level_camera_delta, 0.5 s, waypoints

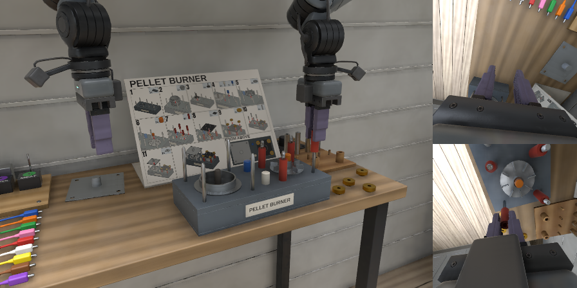R 217 219 722, 0 100 0, -34 0 94, 17. L -218 185 587, 0 100 0, -51 0 86, 36. Base. Camera 373, -1 31 95, 100 3 0

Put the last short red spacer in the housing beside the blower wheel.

R500513500500500500492 L501500500 B500500500
